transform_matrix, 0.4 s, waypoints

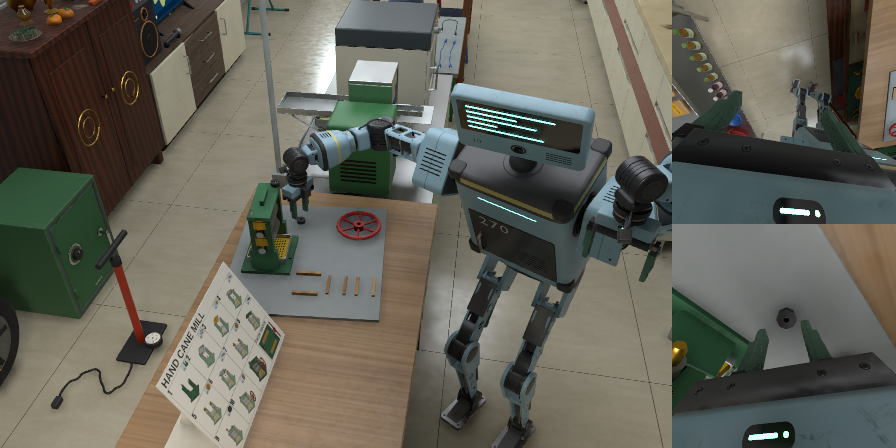R 227 -717 68, 0 1 -100, -100 -4 0, 46. L 347 333 494, 0 0 -100, 0 -100 0, 110. Base. Camera 1457 558 1390, -58 -53 -62, -65 76 -3
right matrix: 0.036 -0.999 0.005 0.227 -0.999 -0.036 0.006 -0.717 -0.006 -0.005 -1.000 0.068; gripper: 0.046
left matrix: 1.000 0.001 0.003 0.347 0.001 -1.000 0.000 0.333 0.003 0.000 -1.000 0.494; gripper: 0.110
base: 0.000 0.000 0.000

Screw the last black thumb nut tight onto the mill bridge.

right matrix: 0.214 -0.977 0.004 0.225 -0.977 -0.214 0.006 -0.716 -0.006 -0.005 -1.000 0.056
left matrix: 1.000 0.001 0.003 0.348 0.001 -1.000 -0.001 0.333 0.003 0.001 -1.000 0.494
